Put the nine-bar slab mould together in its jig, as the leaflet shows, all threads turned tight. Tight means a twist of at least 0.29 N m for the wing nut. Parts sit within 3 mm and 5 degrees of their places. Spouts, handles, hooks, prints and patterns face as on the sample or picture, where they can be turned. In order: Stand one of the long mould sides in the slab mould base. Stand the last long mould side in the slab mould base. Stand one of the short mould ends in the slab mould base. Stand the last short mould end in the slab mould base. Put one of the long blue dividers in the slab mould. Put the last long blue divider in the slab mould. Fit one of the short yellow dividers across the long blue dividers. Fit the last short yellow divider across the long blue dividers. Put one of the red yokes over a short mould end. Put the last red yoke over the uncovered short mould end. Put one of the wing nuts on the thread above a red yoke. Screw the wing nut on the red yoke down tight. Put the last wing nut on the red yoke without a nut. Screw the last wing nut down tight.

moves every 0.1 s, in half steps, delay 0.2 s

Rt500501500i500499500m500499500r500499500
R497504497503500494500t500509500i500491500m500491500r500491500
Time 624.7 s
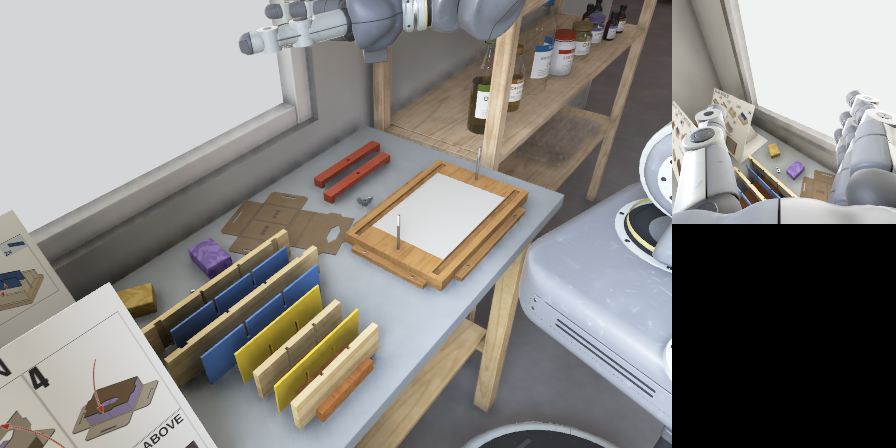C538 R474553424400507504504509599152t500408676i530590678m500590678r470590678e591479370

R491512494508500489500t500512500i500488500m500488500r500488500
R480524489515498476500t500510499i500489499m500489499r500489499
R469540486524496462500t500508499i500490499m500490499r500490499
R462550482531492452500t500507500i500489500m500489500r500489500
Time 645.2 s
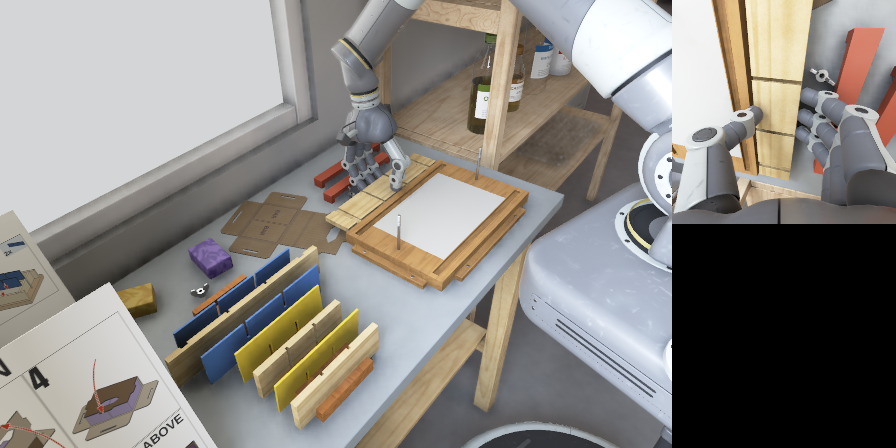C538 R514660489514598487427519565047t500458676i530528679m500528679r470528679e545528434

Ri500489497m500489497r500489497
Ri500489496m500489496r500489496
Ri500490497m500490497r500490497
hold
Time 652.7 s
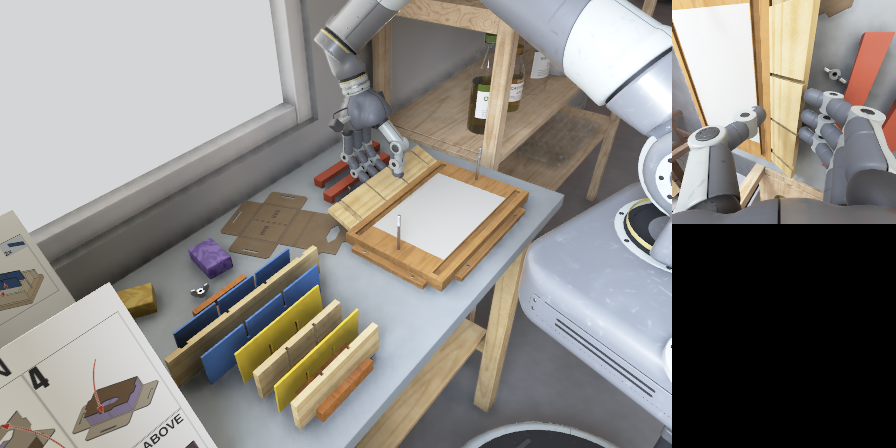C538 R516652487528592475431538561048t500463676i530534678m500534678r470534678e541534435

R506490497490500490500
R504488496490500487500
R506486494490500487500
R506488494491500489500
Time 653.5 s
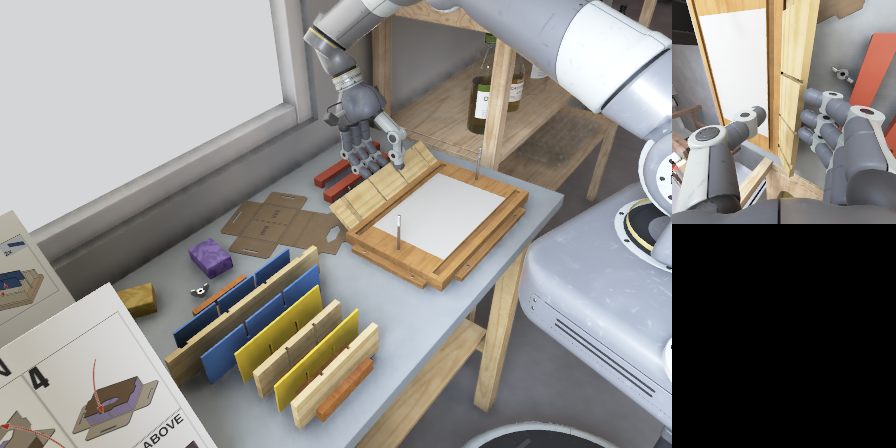C538 R516647487537587467435549557047t500463676i530533678m500533678r470533678e538541436

R504502496
R504502496i500499500m500499500r500499500
hold
Rt500504500
Rt500512500i500500501m500500501r500500501
Rt500512500i500501500m500501500r500501500
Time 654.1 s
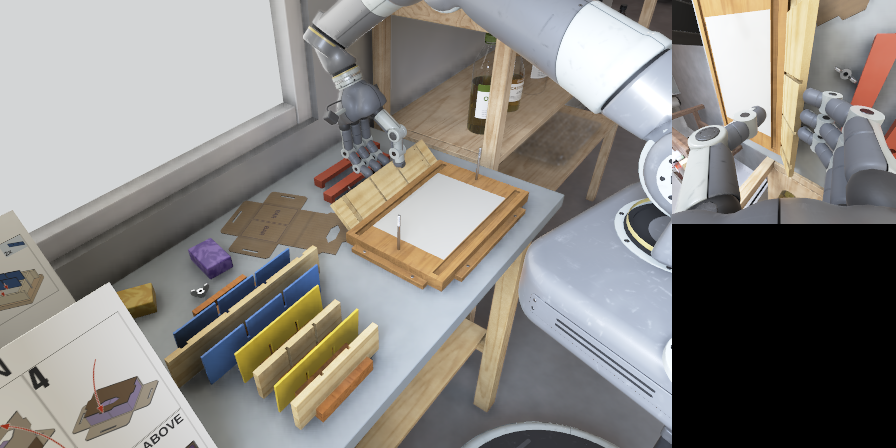C538 R517646487538586467435550557047t500463676i530533678m500533678r470533678e538541436

Rt500505500i500499500m500499500r500499500
Rt500500498i500496499m500496499r500496499
hold
Rt500499499
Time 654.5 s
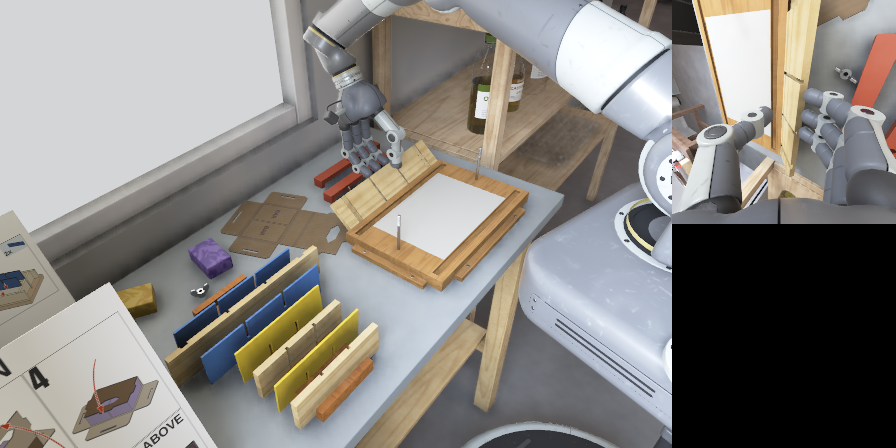C538 R517646487538586467435550557038t500473676i530534678m500534678r470534678e538541436

Ri500498500m500498500
hold
hold
hold
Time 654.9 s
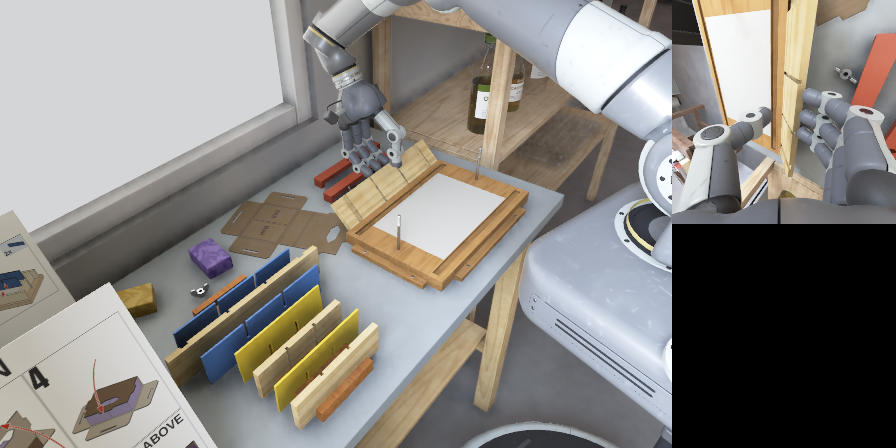C538 R517646487538586467435550557037t500472675i530532678m500532677r470532677e538541436

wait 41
R503502497
hold
R504500499
hold
hold
hold
hold
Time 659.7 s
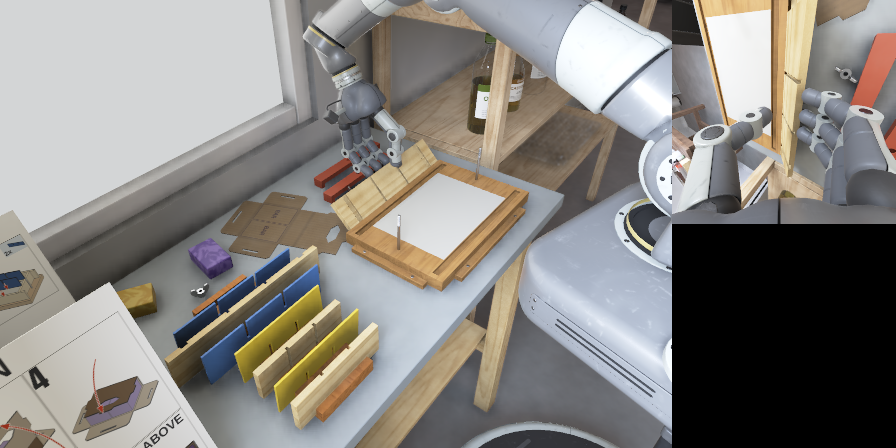C538 R517646487538586466435550557036t500472675i530531678m500531678r470531677e538541436

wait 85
R503498497496502496500
R504496496494502494500t500499500r500499500
R506494494496500493500t500497501
R507492493494500492500t500495501r500500501
R510492493493500493500i500500501m500500501
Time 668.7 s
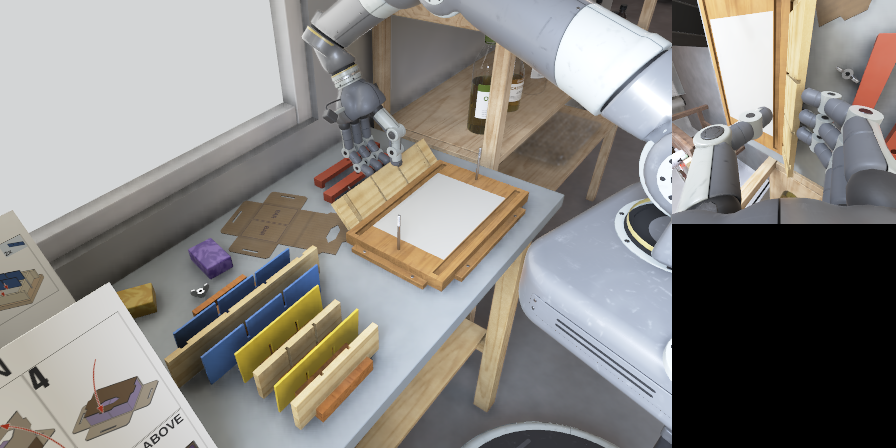C538 R517645487539585465436553556036t500472675i530531678m500531678r470531677e538543437

R510494493493500493500
R510496493
R508498491496500496500
R508500491
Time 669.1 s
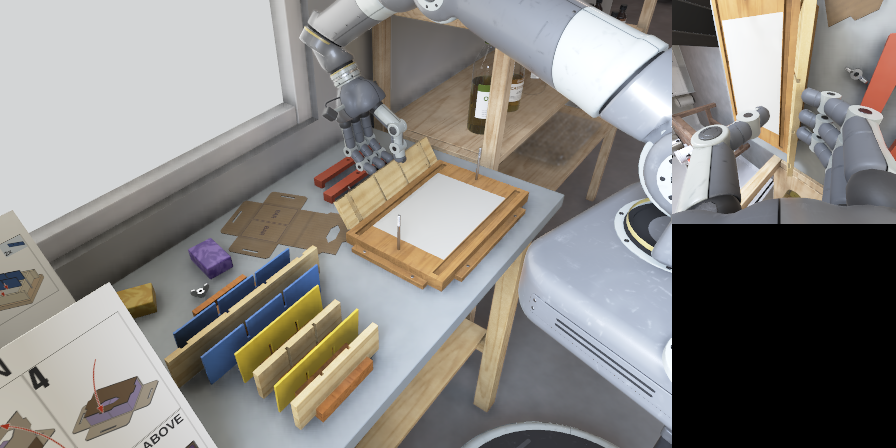C538 R518643486543582462439558554040t500468675i530531678m500531678r470531678e537544437

hold
R503500497
R501498499499500499500
hold
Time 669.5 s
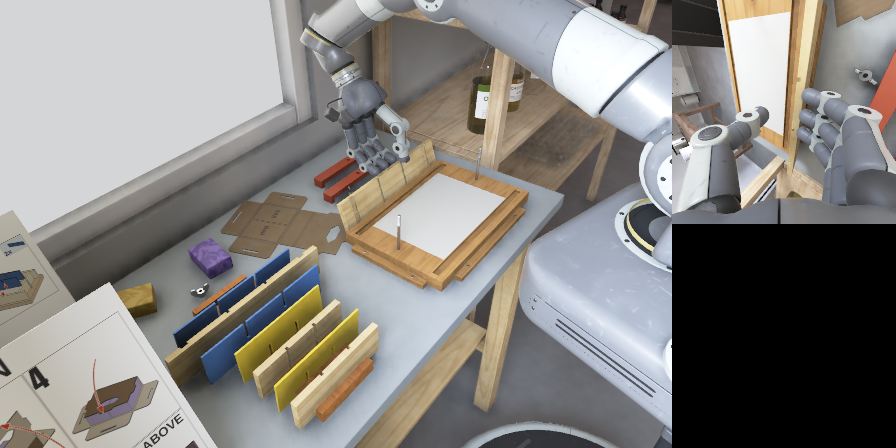C538 R519643484544580460440559553041t500467675i530531678m500531678r470531678e537544437

hold
R501504499503500503500
R503508497507500507500
R507508496513500513500
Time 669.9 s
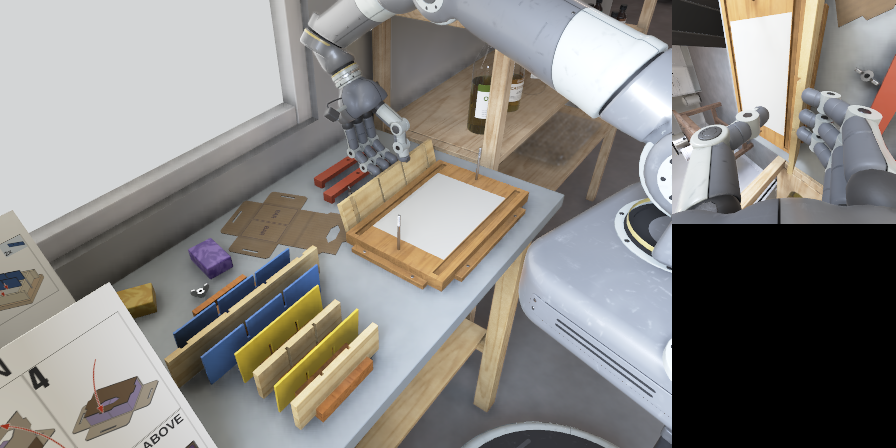C538 R520643484545580460440560553041t500467675i530531679m500531678r470531678e537545437

R508508494519500521500
R508508491522500527500
R508508491523500528500
R507510493524500527500
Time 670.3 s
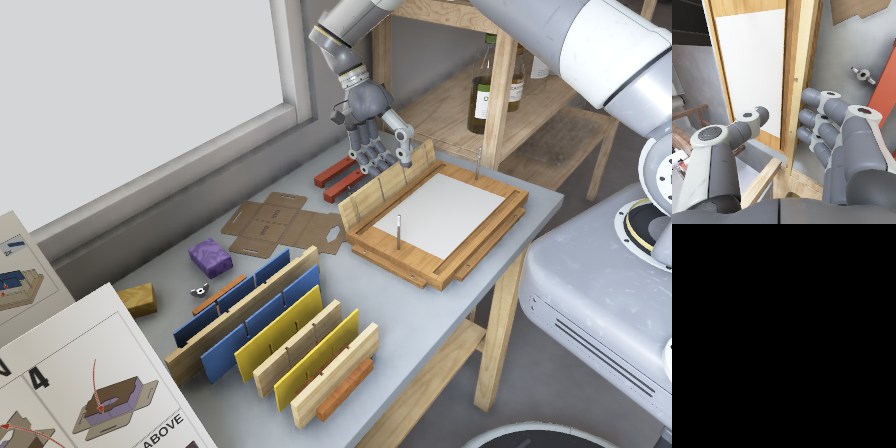C538 R521645483537587467435549558041t500467675i530531679m500531678r470531678e540534434

R507508496526500528500
R507508496524500529500
R507506496523500528500
R506506497523500525500
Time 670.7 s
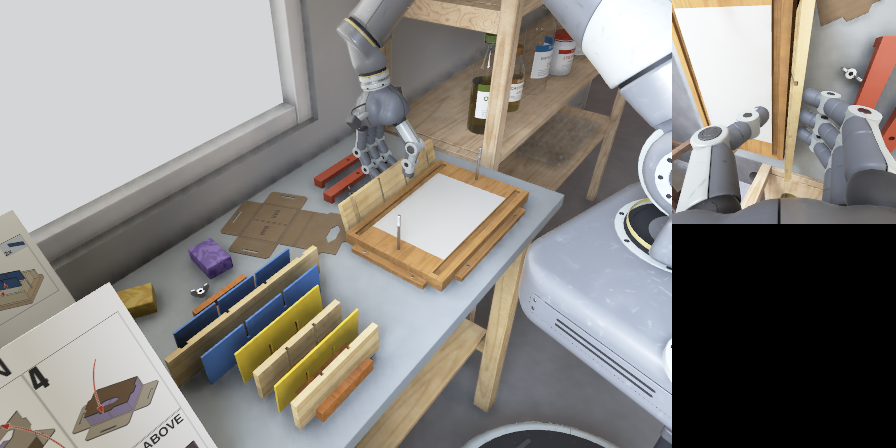C538 R522648482517597484427524565041t500467675i530531679m500531678r470531678e549517428

R503506497521500524500
R503506497516500518500
R503504500511500511500
R501502501506500506500
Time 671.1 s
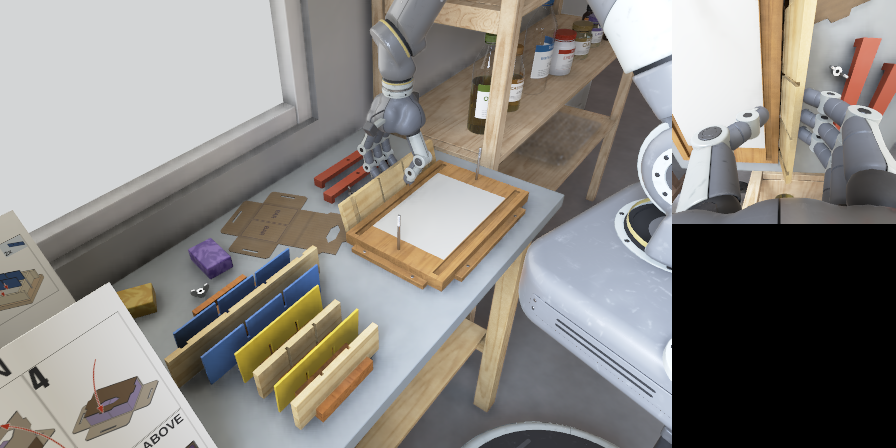C538 R522649481498600501425498567041t500467675i530531679m500531678r470531678e558507424

hold
hold
hold
Rt500504501i500494500m500494500r500494500
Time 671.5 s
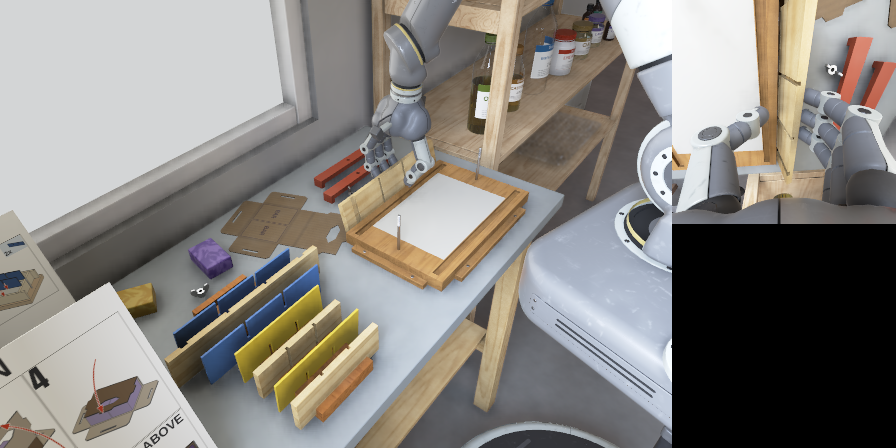C538 R523650481492600506426490566041t500467675i530531679m500531678r470531678e561505423

hold
Rt500505500i500494499m500494499r500494499
Rt500506500i500494500m500494500r500494500
Rt500506500i500494500m500494500r500495500
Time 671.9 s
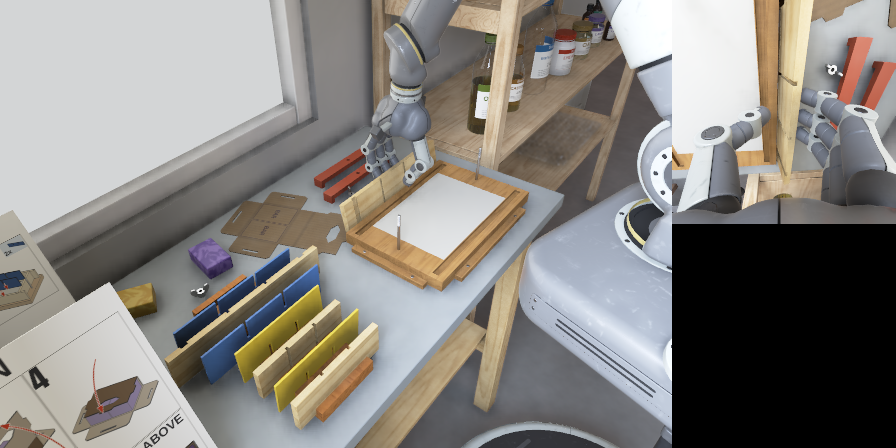C538 R523650482493600506426490566033t500470676i530526679m500526678r470526678e561505423

Rt500505500i500495500m500495500r500495500
Rt500506500i500494500m500494500r500495500
Rt500506500i500494500m500495500r500495500
Rt500505500i500494500m500495500r500495500
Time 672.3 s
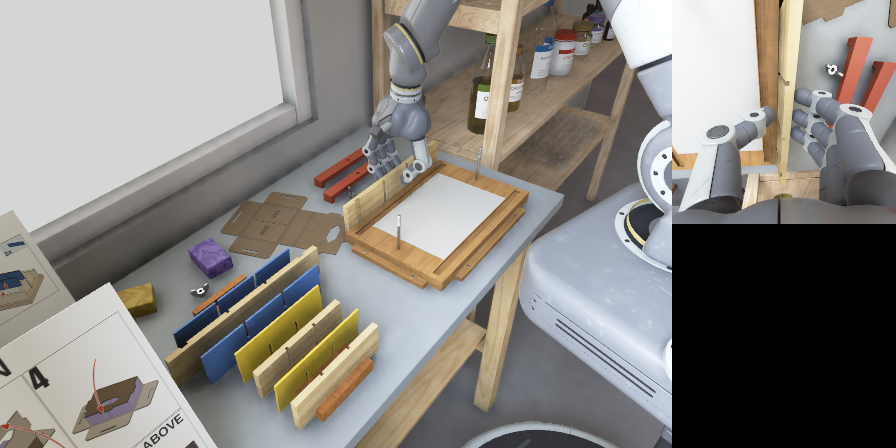C538 R523650482493600506426490566021t500476676i530520678m500520678r470520678e561505423

Rt500505500i500494500m500494500r500495500
Rt500505500i500494500m500494500r500495500
Rt500501500i500499500m500494500r500495500
Rt500502499i500498499m500498499r500499499
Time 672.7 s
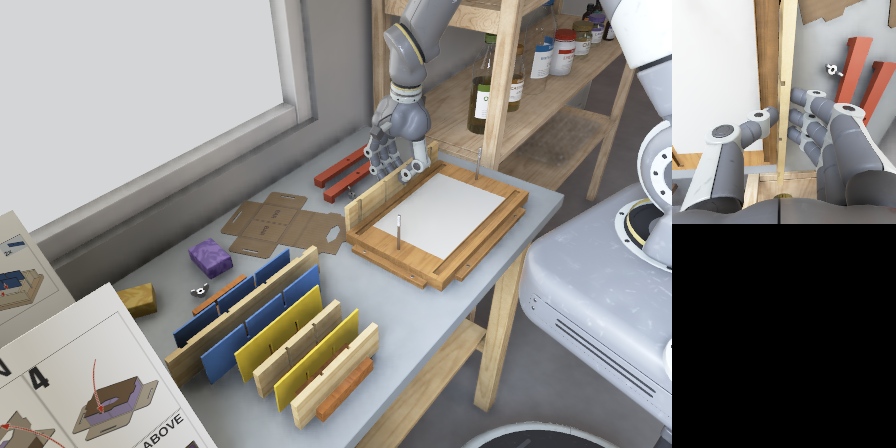C538 R523650482493600506426490566009t500482676i530514679m500514679r470515678e561505423

Rt500509496i500495497m500496497r500497498
Rt500517493i500491496m500493496r500494497
Rt500521491i500489496m500490496r500491497
Rr500491496
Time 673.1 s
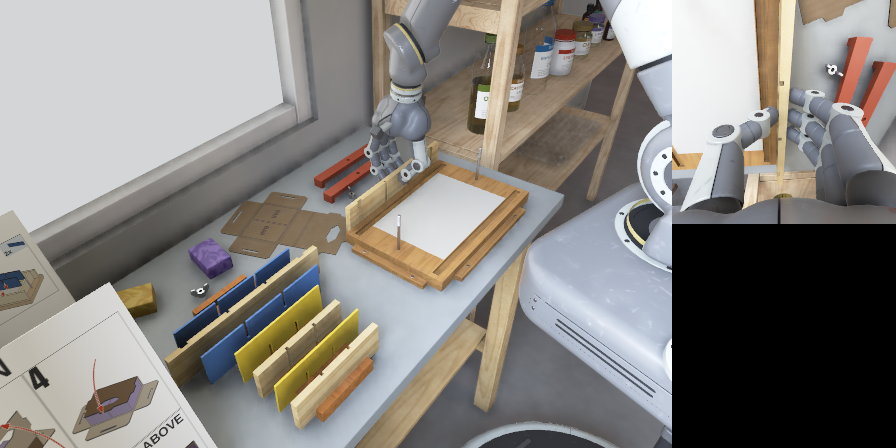C538 R523650482493600506426490566007t500482676i530512678m500513678r470513678e561505423

Rm500489496
Rr500490496
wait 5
R500488500
R500478500
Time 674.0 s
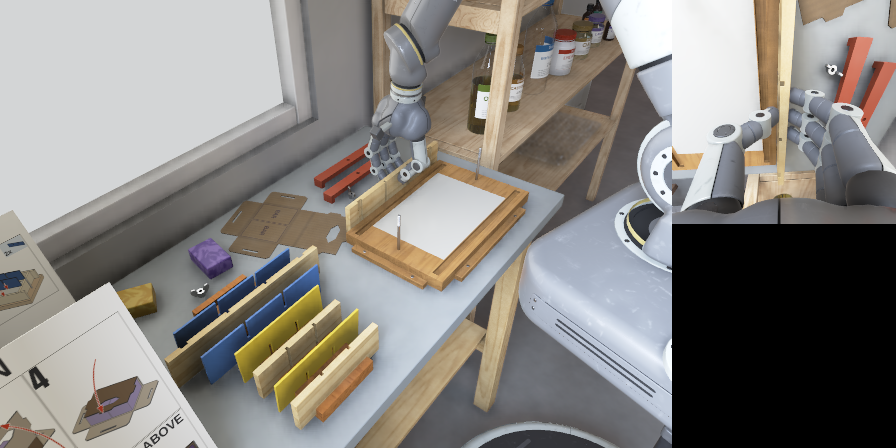C538 R523650482492600506426490566006t500483676i530512678m500512678r470513678e561505423

R503470497
R504470493
R511480486
R520494480497500500500
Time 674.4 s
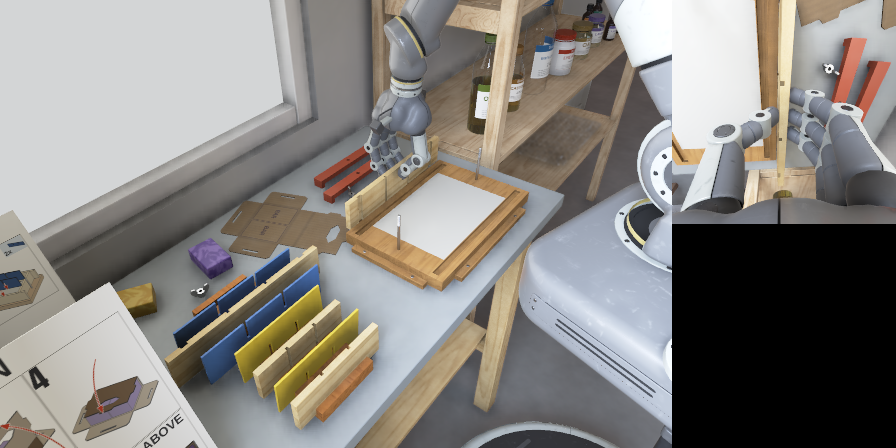C538 R523646481493600506426490566006t500483676i530512678m500512678r470513678e562503421

R520502480497502500500
R515504484
R507504490499500499500
R503502497
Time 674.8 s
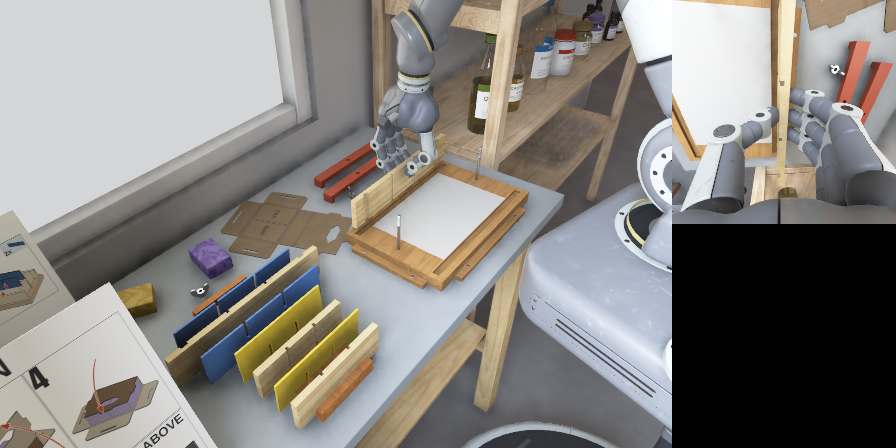C538 R526644478492600505426491567006t500483676i530512678m500512678r470513678e564500418

hold
R500500500
hold
hold
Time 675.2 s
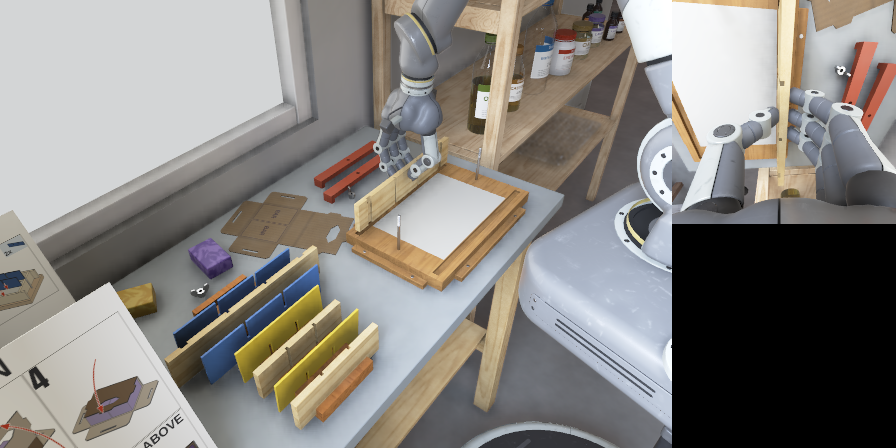C538 R527645476493600505426492567006t500483676i530512678m500512678r470513678e565500418

hold
R500500500
R501502501503500500500
R501504501
R501504499
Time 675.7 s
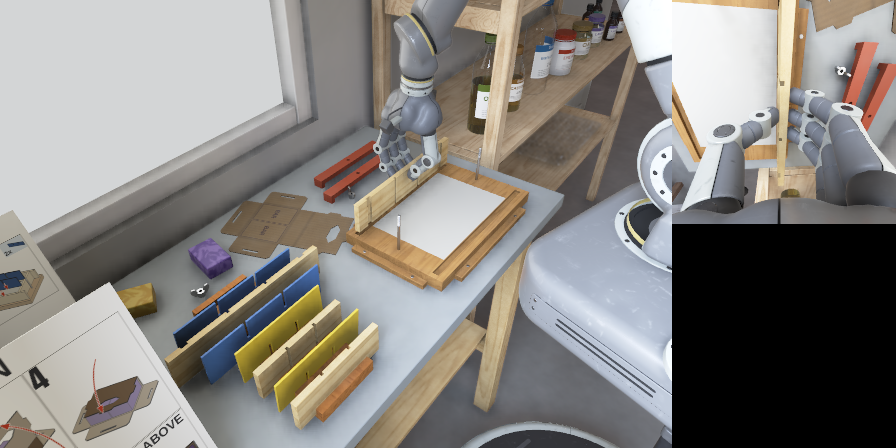C538 R527645476493600505426492567006t500483676i530512678m500512678r470513678e564500418

R501506499
R500508500
R499506499
R499504499
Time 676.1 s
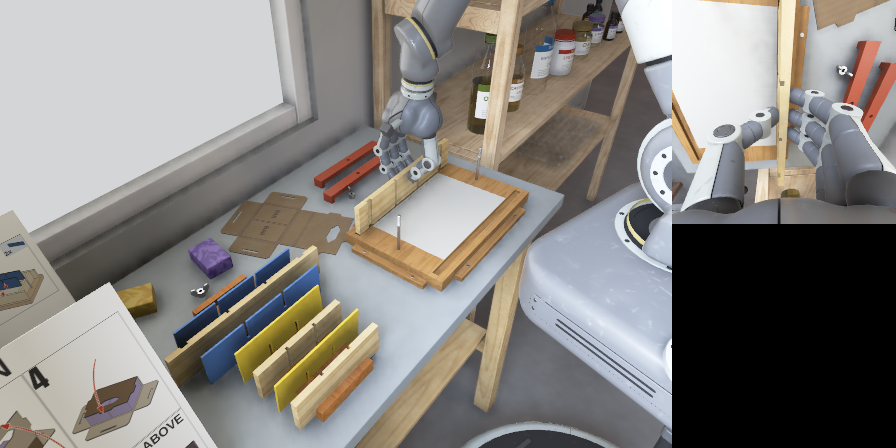C538 R527646476493600506426491567006t500483676i530512678m500512678r470513678e564500419

R500504500
R501506501
R501504501499500501500
R500504500
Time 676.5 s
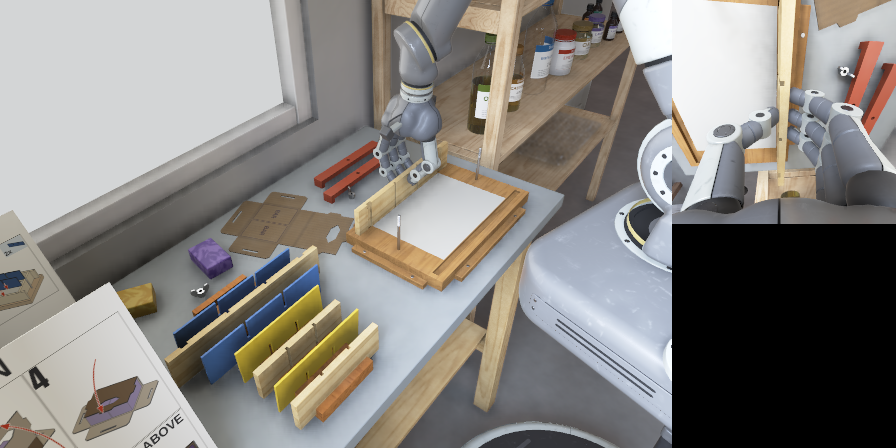C538 R527648476493600506426491567006t500483676i530512678m500512678r470513678e563501419

hold
hold
R500502500t500510496i500494498m500495498r500495498
R501500499t500501500i500499500m500499500r500499500
R501498499t500498500i500502500m500501500r500501500
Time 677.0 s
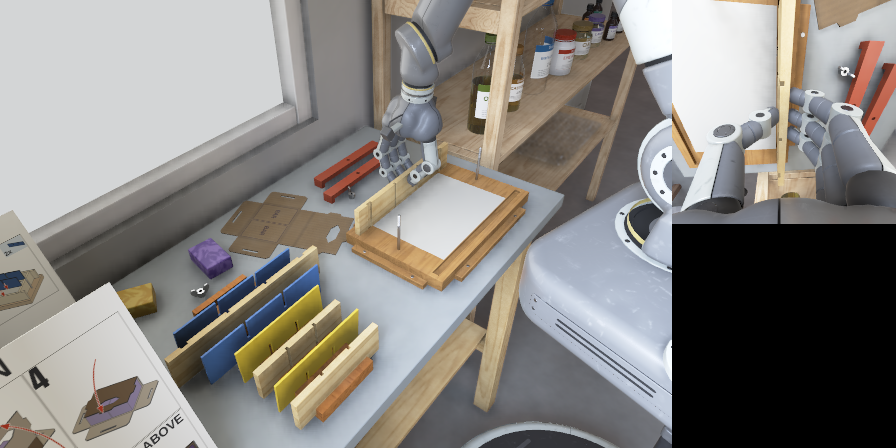C538 R527648476492600505426491567006t500483676i530512678m500512678r470513678e564502420

R500494500t500498500i500503500m500503500r500503500
R500486500t500497500i500504500m500504500r500504500
R500476500
R500470500i500504500m500503500
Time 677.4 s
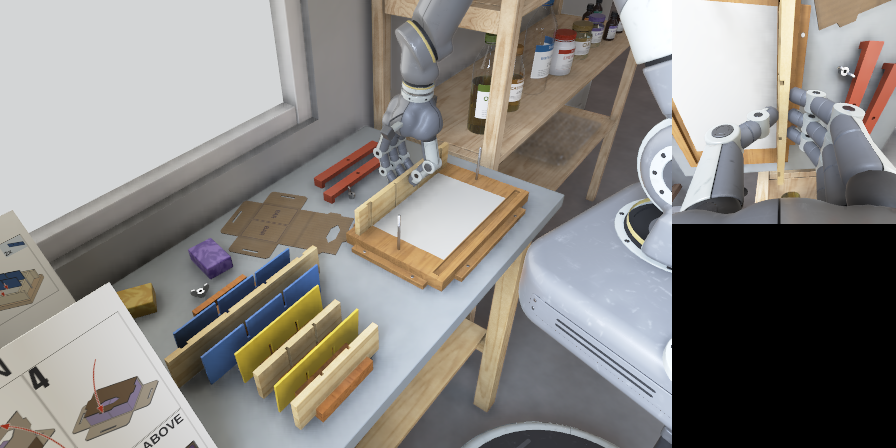C538 R527647476493600505426491567011t500480676i530515679m500515678r470515678e564501420

R500472500r500501500
R500482500r500501500
hold
hold
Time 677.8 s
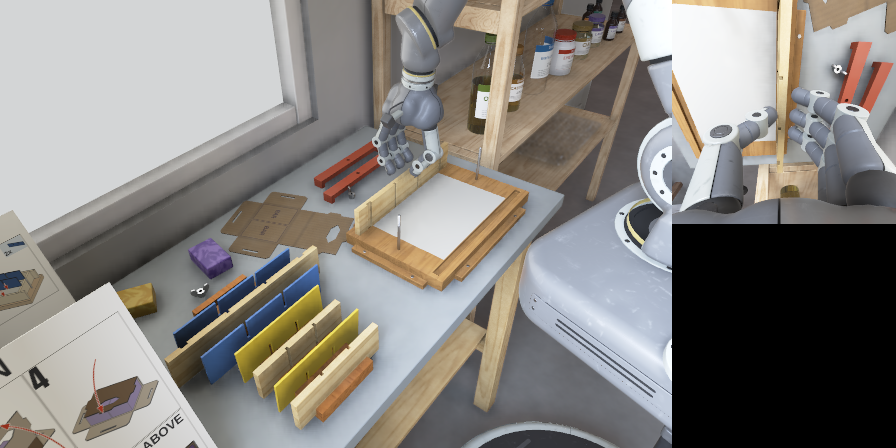C538 R527641476492600505426491567016t500479676i530519679m500518678r470518678e566498417

hold
R500488500
R496474496
R481460482
R467456462
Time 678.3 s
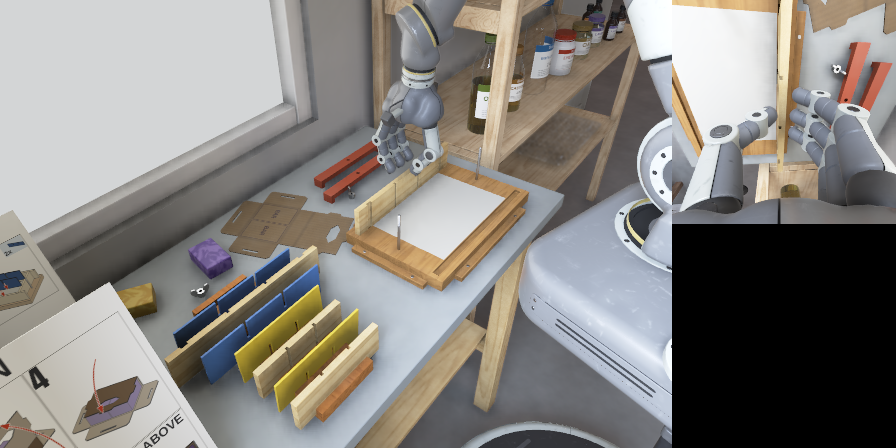C538 R527640476493600505426491567017t500479676i530519679m500518678r470518678e566498416

R450472443
R438492429
R431500424
R431500422
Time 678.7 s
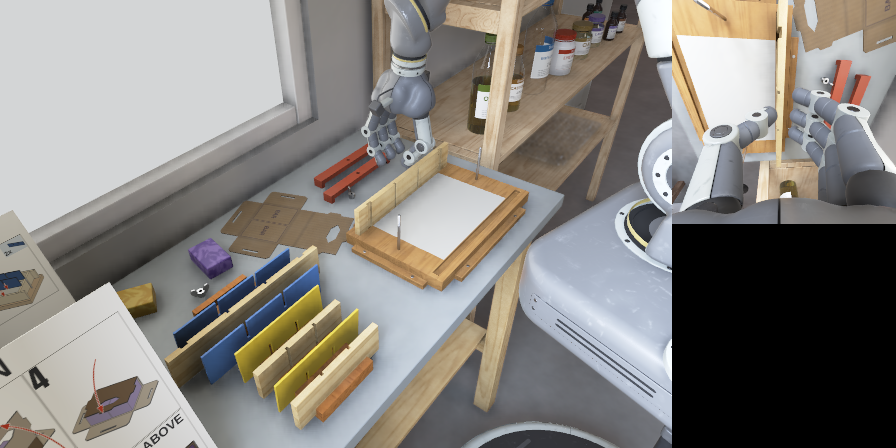C538 R520632468492600505426491567017t500479676i530519679m500518678r470518678e566493408

R433500423
R431500424
R431500424
R433500423500498500500
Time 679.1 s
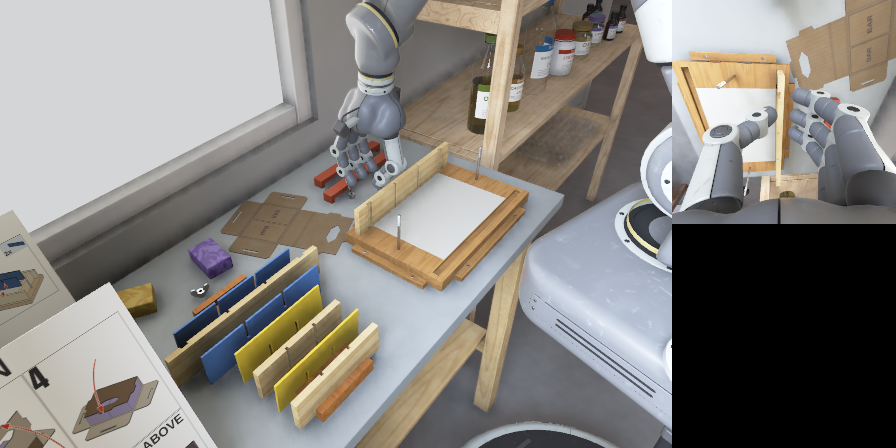C538 R505632451493600506426491567017t500479676i530519679m500518678r470518678e560492400

R433500423
R431500424
R431500424
R433500423
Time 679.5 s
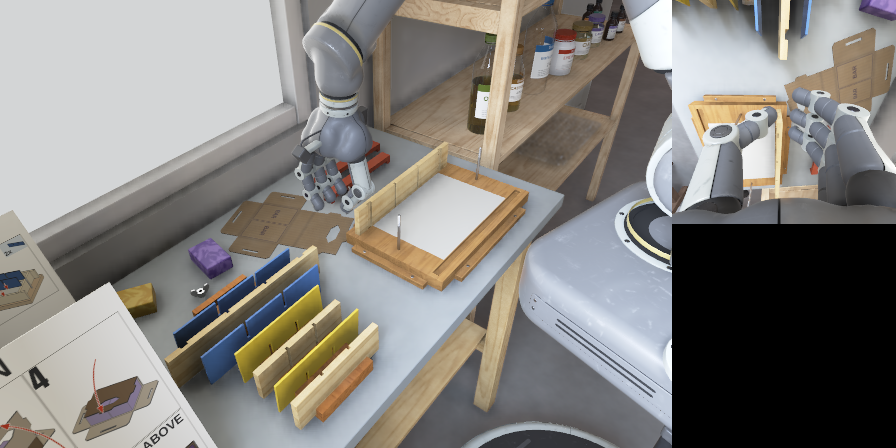C538 R490632434493600506426491566017t500479676i530519679m500518678r470518678e553493393

R433500423501500501500
R433500423
R433500423
R434502424
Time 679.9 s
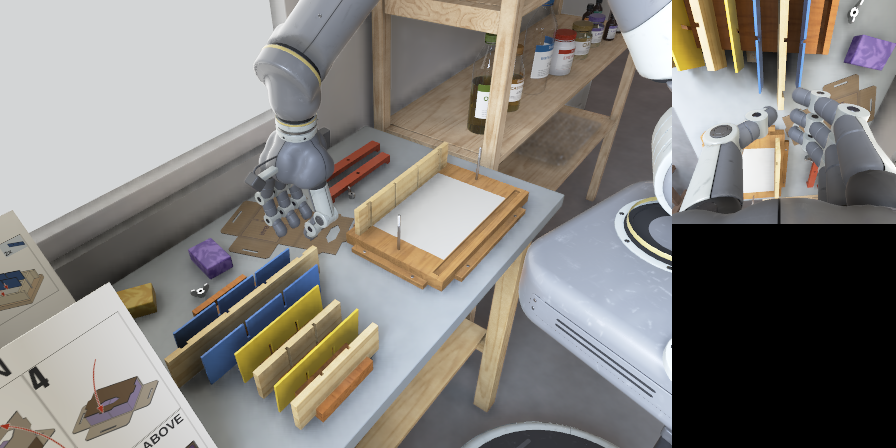C538 R475632417493600506426491566017t500479676i530519679m500518678r470518678e545495386

R436508429500498500500
R443518436
R461532457
R483540480
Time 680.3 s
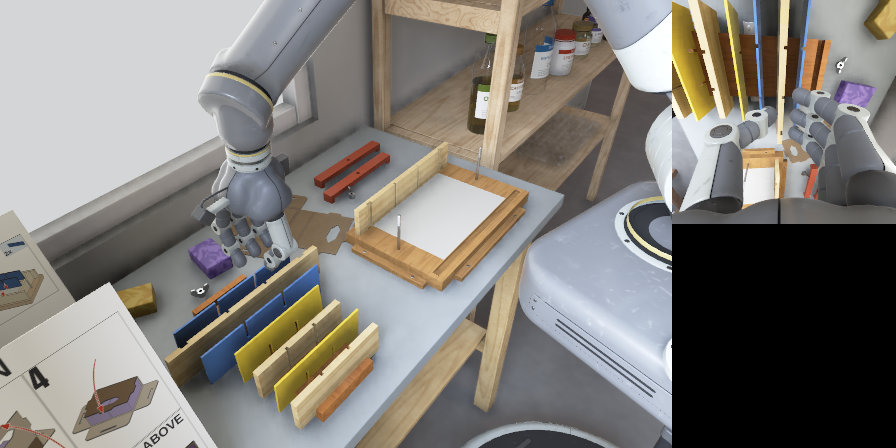C538 R460633401493600507425490566017t500479676i530519679m500518678r470518678e537499379

R496532496
R500520500
R501510499
R501504501
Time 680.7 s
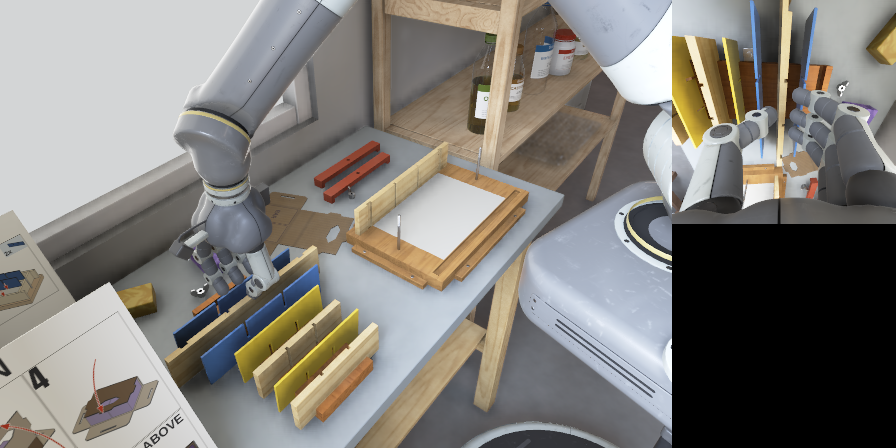C538 R454640394493600507425491566017t500479676i530519679m500518678r470518678e530504377

hold
hold
hold
R500510500
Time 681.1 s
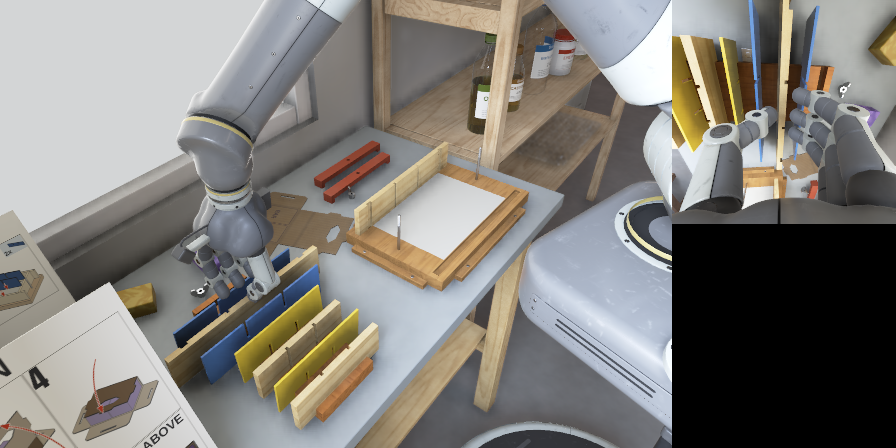C538 R455642395493600506425490566017t500479676i530519679m500518678r470518678e530505377

R499520501
R499526501
R500528503
R501524501
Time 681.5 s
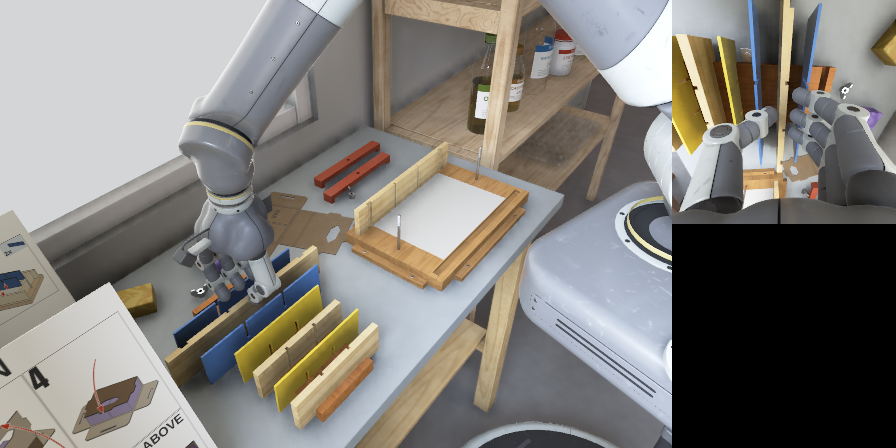C538 R454644395493600506425490566017t500479676i530519679m500518678r470518678e529506378

R500518500
R500510500
R500504500
hold
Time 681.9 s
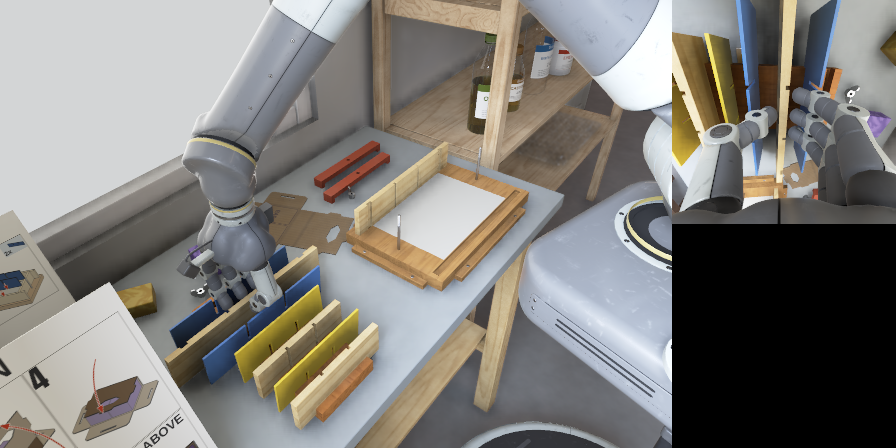C538 R454649395493600506425490566017t500479676i530519679m500518678r470518678e526509378

Rt500500499i500500499
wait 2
Rt500504500i500496500m500495500r500496500
Rm500494500r500495500
Rm500494500r500495500
Ri500496500m500494499r500495500
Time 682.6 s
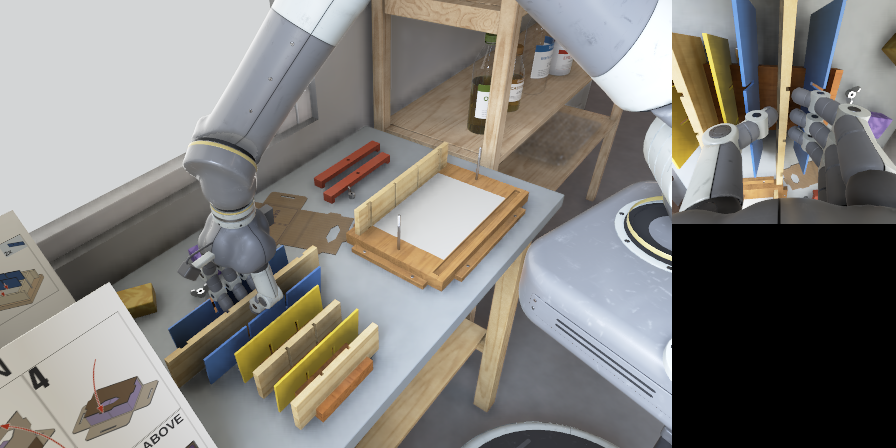C538 R454650395493600506425490566015t500480675i530518678m500517678r470518678e526509378

Rt500499500i500496500m500499499r500495500
Ri500495500r500500499
Rt500505499i500499500m500497499r500498499
Rt500513495i500497498m500493498r500495498
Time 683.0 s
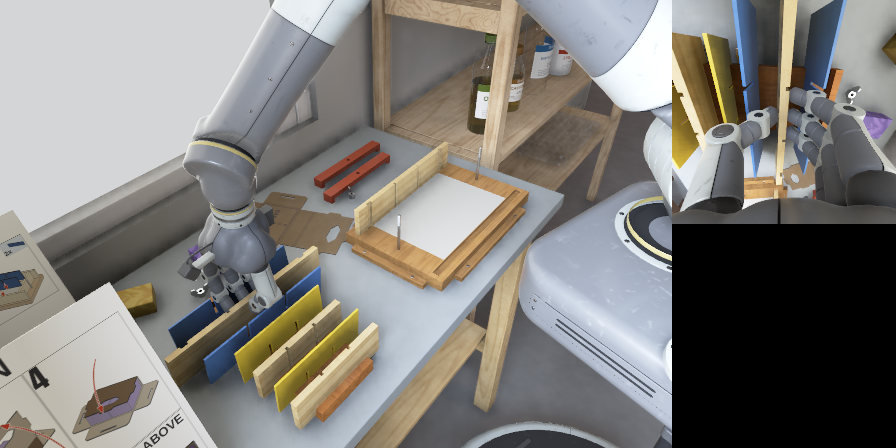C538 R454650395493600506425490566009t500481676i530514678m500513679r470513679e526509378

Rt500519492i500494497m500490497r500491497
Rt500519491i500491496m500489496r500489496
hold
R500488500m500489495r500490496
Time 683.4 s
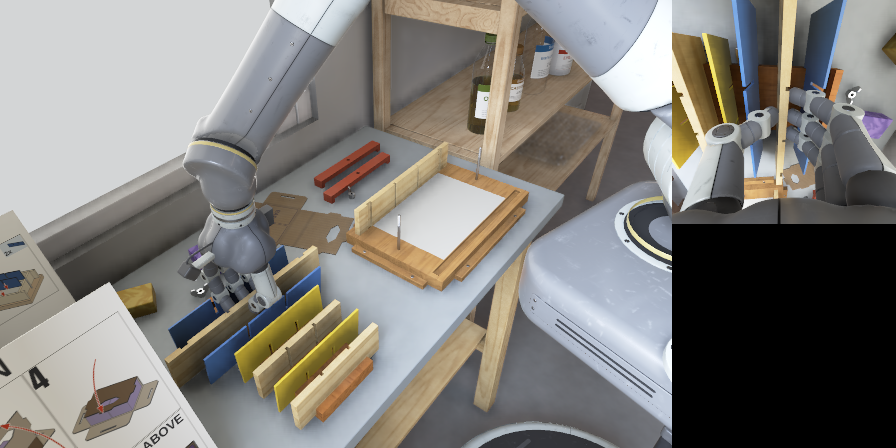C538 R454650395493600506425490566007t500483676i530513678m500512678r470512678e526509378

R500476500t500518492
R501458501
R501442501
R500430500
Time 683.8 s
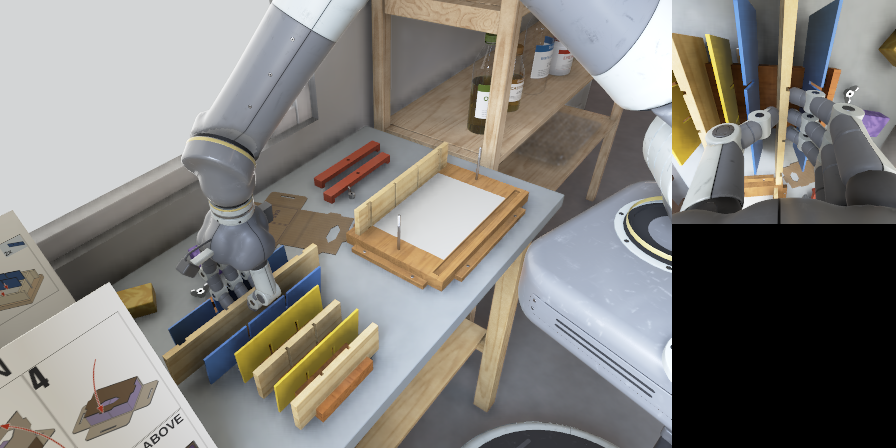C538 R454648395493600506425490566006t500483675i530513678m500512678r470512678e527508378

R500428500
R500444500
R500466500
R500486500
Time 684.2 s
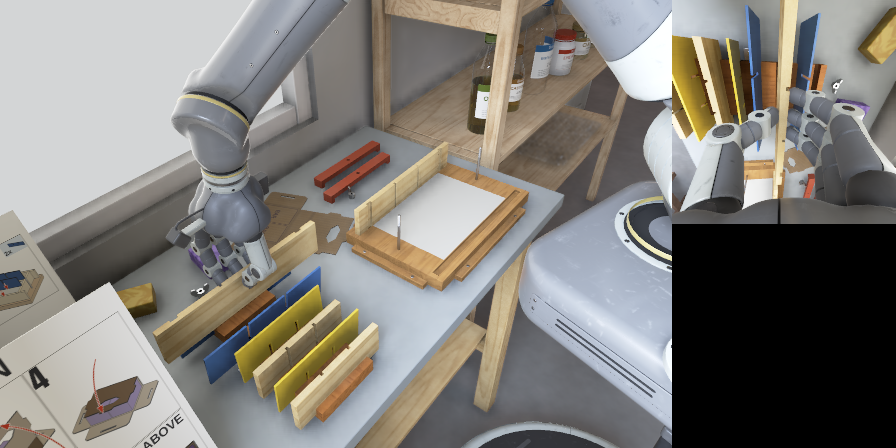C538 R454633395492600506425490566006t500483675i530513678m500512678r470512678e534501377

R500494500
hold
hold
hold
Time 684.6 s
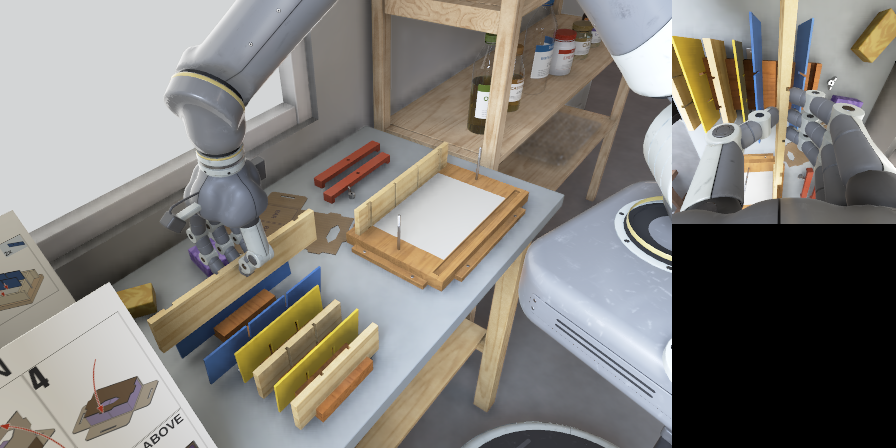C538 R454629395493600506425490566006t500483675i530513678m500512678r470512678e536499377

R501486501
R507474504
R531464514
R557466525
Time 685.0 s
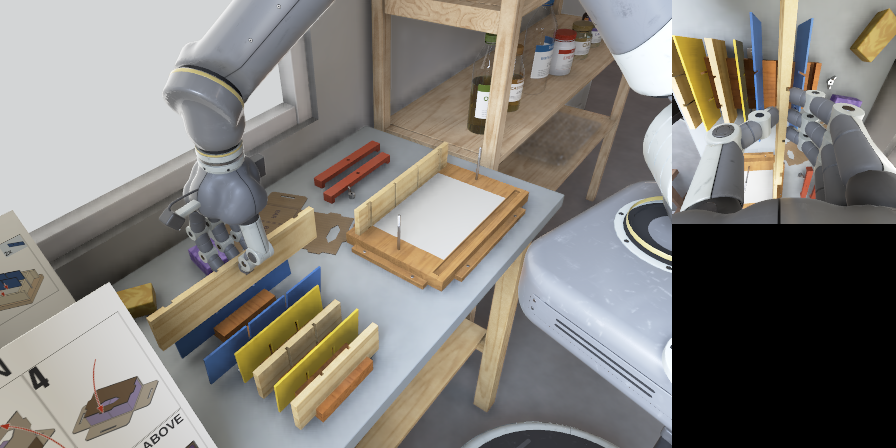C538 R455627395493600506425490566006t500483675i530513678m500512678r470512678e537499376

R577476536
R590492543
R594500547
R594500547
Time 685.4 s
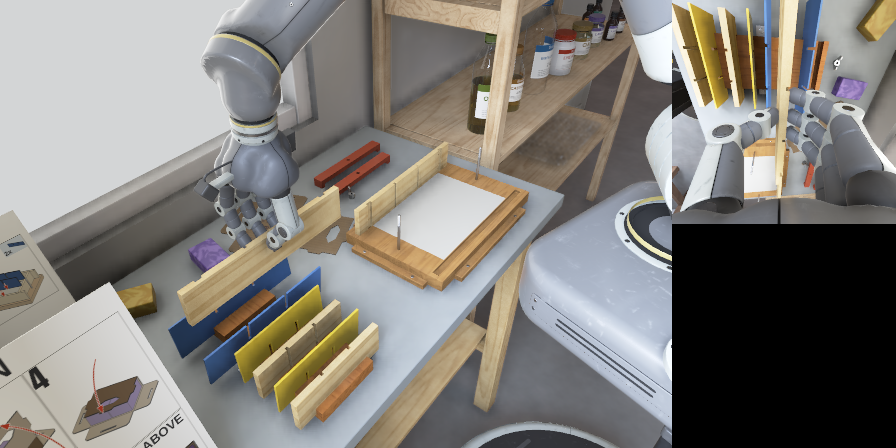C538 R468621401492599507425490565006t500483675i530513678m500512678r470512678e547492377

R595498546
R594498544
R594500544
R595500546
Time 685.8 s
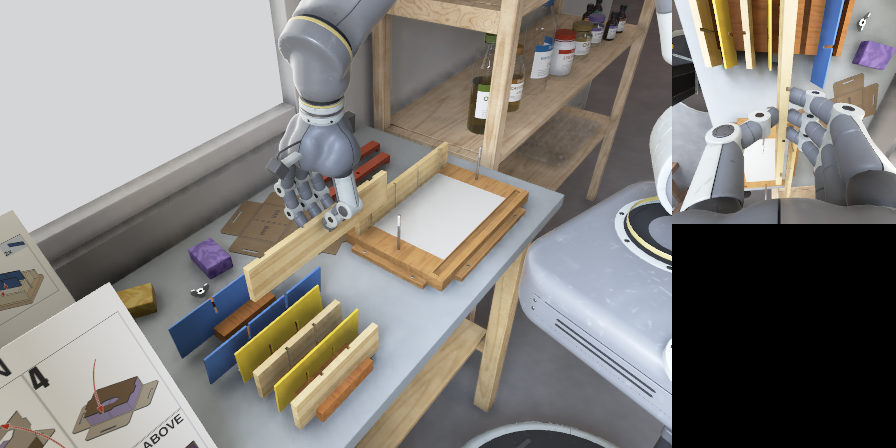C538 R489621411492599506425490566006t500483675i530513678m500512678r470512678e560486379

R595498546
R595498546
R594500544
R594500544
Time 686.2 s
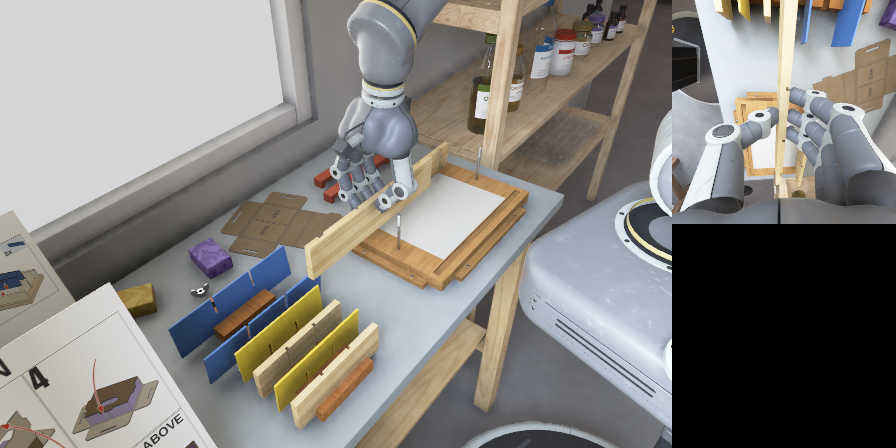C538 R510621421492599506425490566006t500483675i530513678m500512678r470512678e572482379

R594498544501500499500
R595498546
R595500546
R595500546
